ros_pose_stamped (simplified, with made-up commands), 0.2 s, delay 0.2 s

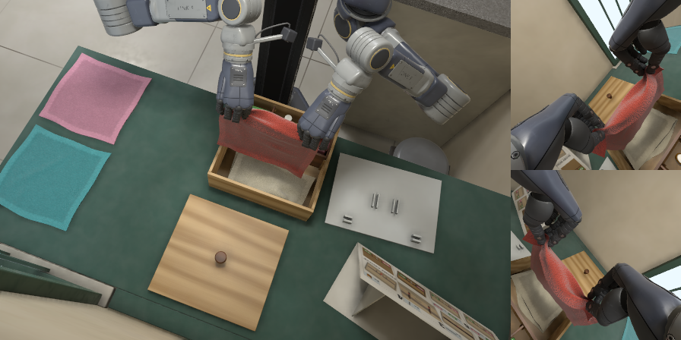R 460 26 311, 7 0 -100, 94 33 7, 2, tips 17 31 123, 22 47 125, 3 47 125, -13 47 122, -28 49 109. L 461 182 310, 7 0 -100, -94 35 -7, 0, tips 16 -33 124, 22 -48 125, 3 -45 124, -12 -47 122, -28 -49 109. Base. Camera 891 154 1130, -36 -6 -93, -33 94 7
right_pose: {position: {x: 0.4597, y: 0.0262, z: 0.3110}, orientation: {x: 0.577, y: 0.816, z: 0.022, w: 0.028}}
right_gripper: {position: 0.0015}
right_thumb: {thumb_x: 0.0170, thumb_y: 0.0306, thumb_z: 0.1233}
right_index: {index_x: 0.0215, index_y: 0.0474, index_z: 0.1247}
right_middle: {middle_x: 0.0034, middle_y: 0.0470, middle_z: 0.1251}
right_ring: {ring_x: -0.0126, ring_y: 0.0470, ring_z: 0.1220}
right_little: {little_x: -0.0275, little_y: 0.0486, little_z: 0.1090}
left_pose: {position: {x: 0.4607, y: 0.1817, z: 0.3096}, orientation: {x: -0.571, y: 0.820, z: -0.021, w: 0.029}}
left_gripper: {position: 0.0000}
left_thumb: {thumb_x: 0.0157, thumb_y: -0.0329, thumb_z: 0.1237}
left_index: {index_x: 0.0215, index_y: -0.0479, index_z: 0.1249}
left_middle: {middle_x: 0.0027, middle_y: -0.0455, middle_z: 0.1245}
left_ring: {ring_x: -0.0124, ring_y: -0.0471, ring_z: 0.1219}
left_little: {little_x: -0.0277, little_y: -0.0492, little_z: 0.1093}
base: {forward: 0.0000, left: 0.0000, turn_left: 0.000}

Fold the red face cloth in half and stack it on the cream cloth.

right_pose: {position: {x: 0.4545, y: 0.0413, z: 0.2823}, orientation: {x: 0.575, y: 0.818, z: 0.012, w: 0.010}}
right_gripper: {position: 0.0000}
right_thumb: {thumb_x: 0.0190, thumb_y: 0.0651, thumb_z: 0.1080}
right_index: {index_x: 0.0179, index_y: 0.0273, index_z: 0.1142}
right_middle: {middle_x: 0.0050, middle_y: 0.0373, middle_z: 0.1194}
right_little: {little_x: -0.0271, little_y: 0.0489, little_z: 0.1087}
left_pose: {position: {x: 0.4561, y: 0.1970, z: 0.2810}, orientation: {x: -0.575, y: 0.818, z: -0.006, w: 0.011}}
left_thumb: {thumb_x: 0.0197, thumb_y: -0.0699, thumb_z: 0.1057}
left_index: {index_x: 0.0186, index_y: -0.0274, index_z: 0.1143}
left_middle: {middle_x: 0.0053, middle_y: -0.0379, middle_z: 0.1197}
left_ring: {ring_x: -0.0124, ring_y: -0.0480, ring_z: 0.1219}
left_little: {little_x: -0.0277, little_y: -0.0494, little_z: 0.1093}
